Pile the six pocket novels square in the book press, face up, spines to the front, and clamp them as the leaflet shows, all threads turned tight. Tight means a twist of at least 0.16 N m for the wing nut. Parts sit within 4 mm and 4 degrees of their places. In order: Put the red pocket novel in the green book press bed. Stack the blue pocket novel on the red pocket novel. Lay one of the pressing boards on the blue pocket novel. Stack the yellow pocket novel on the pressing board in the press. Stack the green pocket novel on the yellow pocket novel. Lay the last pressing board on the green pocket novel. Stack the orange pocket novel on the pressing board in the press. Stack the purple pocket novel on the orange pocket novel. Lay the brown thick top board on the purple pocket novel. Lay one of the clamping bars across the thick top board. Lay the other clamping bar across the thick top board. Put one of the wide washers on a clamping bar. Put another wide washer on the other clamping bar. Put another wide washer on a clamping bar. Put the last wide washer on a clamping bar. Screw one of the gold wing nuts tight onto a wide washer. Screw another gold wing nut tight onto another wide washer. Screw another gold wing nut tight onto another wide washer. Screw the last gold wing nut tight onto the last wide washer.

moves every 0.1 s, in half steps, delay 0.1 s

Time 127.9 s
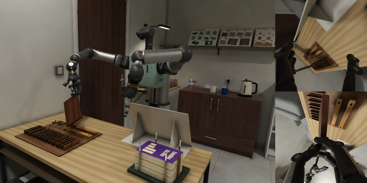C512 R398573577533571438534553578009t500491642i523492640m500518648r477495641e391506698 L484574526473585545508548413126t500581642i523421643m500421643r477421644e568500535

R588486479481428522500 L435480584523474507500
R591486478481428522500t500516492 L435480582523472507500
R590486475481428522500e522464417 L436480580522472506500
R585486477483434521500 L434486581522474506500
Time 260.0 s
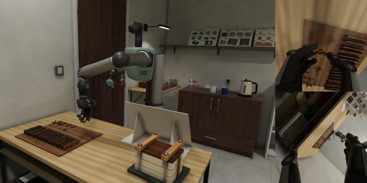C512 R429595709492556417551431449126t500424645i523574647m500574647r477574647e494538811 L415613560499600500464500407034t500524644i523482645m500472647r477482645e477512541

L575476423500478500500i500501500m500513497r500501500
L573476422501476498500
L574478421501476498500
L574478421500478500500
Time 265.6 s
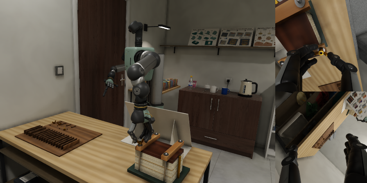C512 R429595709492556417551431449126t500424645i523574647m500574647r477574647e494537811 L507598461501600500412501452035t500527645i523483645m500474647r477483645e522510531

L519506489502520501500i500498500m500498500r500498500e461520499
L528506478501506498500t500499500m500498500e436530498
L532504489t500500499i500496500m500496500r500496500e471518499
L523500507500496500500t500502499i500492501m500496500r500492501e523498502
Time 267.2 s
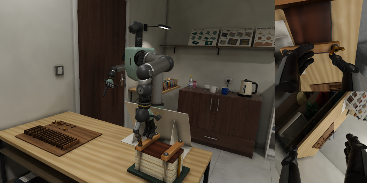C512 R429595708492556417551431448126t500424645i523574647m500574647r477574647e494538811 L512599471501600500429501429041t500531645i523472647m500473647r477473646e542515535

L520498501500482500500t500497499m500501500r500501500
L528498487500470500500t500493498i500503499m500503499r500503499
L522498473500462500500t500490497i500504499m500505499r500505499
L506500461500458500500t500490498i500505499m500505499r500505499
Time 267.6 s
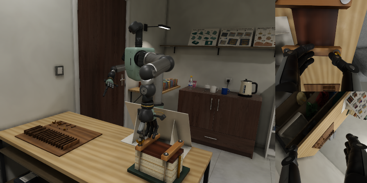C512 R429595709492556417551431449126t500424645i523574647m500574647r477574647e494538811 L516599470501600501442501418036t500527644i523474646m500474646r477474646e543515535

L480500459497458501500t500494499m500504500r500504500
L456498467498460499500t500506503i500499501m500498501r500498501
L447498490498462499500t500510503i500497501
L443500512498460499500t500512504
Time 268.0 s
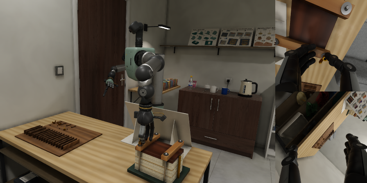C512 R429595708492556417551431448126t500424645i523574647m500574647r477574647e494538811 L511600463500600501470501405026t500520643i523477646m500477646r477477646e528514532

L457498533498460499500t500510502
L475496548498462499500t500506501
L499496548499460502500
L518496540499460502500t500499500
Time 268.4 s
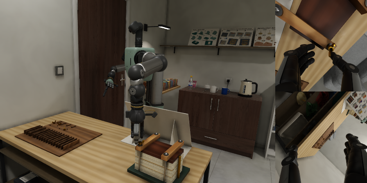C512 R429595708492556417551431448126t500424645i523574647m500574647r477574647e494538811 L503600469501600500499500400041t500534646i523475646m500475647r477475647e533514532

L534498521500460500500t500496499
L547500499501458498500t500494499
L550500475501456498500t500495499
L526502457500458500500t500498500
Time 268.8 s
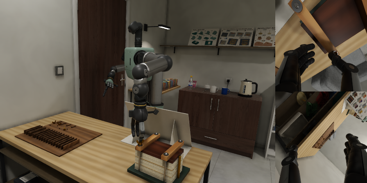C512 R429595709492556417551431449126t500424645i523574647m500574647r477574647e494538811 L508599472500600500528500404035t500528645i523475646m500475647r477475647e541514534

L495502451500460500500
L467502457501460498500
L451500474499462497500e396504489
L444496492498462499500t500502500e442494496
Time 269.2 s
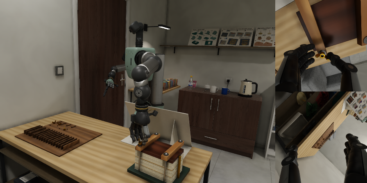C512 R430595708492556418551431448126t500424645i523574647m500574647r477574647e494538811 L507600462501600501556501417034t500526645i523475646m500475647r477475647e524515531

L453494515497462501500e507490499
L470496534498462499500e548492501
L495496538498460499500
L515498538499460502500t500497500
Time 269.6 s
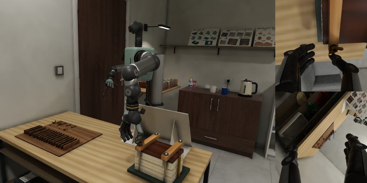C512 R429595708492556417551431448126t500424645i523574647m500574647r477574647e494538811 L497600466501600500578500437038t500530645i523475647m500475647r477475647e522514531

L536498526500460500500t500497500
L546498507500460500500t500497500
L543498481500460500500
L534502459500460500500t500501500
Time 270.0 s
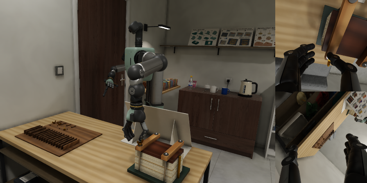C512 R429595709492556417551431449126t500424645i523574647m500574647r477574647e494538811 L503600468500600500593500463032t500524645i523475646m500475647r477475647e533514532

L516502454500464500500t500503500
L499504466500472500500e398512495
L488500474498478499500t500503500e403518502
L485492472496482498500t500502500
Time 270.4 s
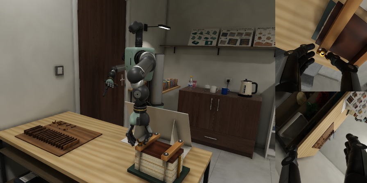C512 R429595708492556418551431448126t500424645i523574647m500574647r477574647e494538811 L506601460500600501599500486034t500527645i523475647m500475647r477475647e516516531

L477490478498480499500
L464492487500470500500
L462500501498462499500t500499500e474504503
L468502520498460499500t500497500e506480496
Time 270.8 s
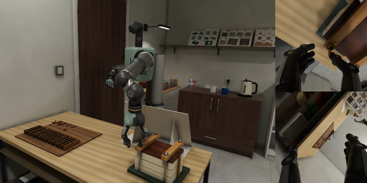C512 R429595708492556417551431448126t500424645i523574647m500574647r477574647e494538811 L500600456501600501600499506038t500530645i523475647m500475647r477475647e503520532

L485502535500460500500e561458490
L507498546502460501500t500496500e607460490
L531492537499460502500t500498500e610480498
L548494521497460501500
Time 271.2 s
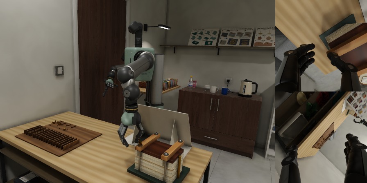C512 R429595708492556418551431448126t500424645i523574647m500574647r477574647e494538811 L497601462501600501594499535033t500525645i523475647m500475647r477475647e513513531

L551498500500468500500
L539502488501484498500t500503501
L521498484501486498500i500501500m500501500r500501500
L512498490500470500500
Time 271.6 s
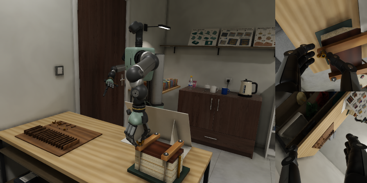C512 R429595709492556417551431448126t500424645i523574647m500574647r477574647e494538811 L505601461501600501585499552032t500525645i523475647m500475647r477475647e520514531

L509498500498460499500t500498500i500503500m500503500r500503500
L511496505498466499500t500497499i500501500m500501500r500501500
L510496507500480500500t500493498i500502499m500502499r500502499
L505498509500492500500t500490497i500504499m500504499r500504499
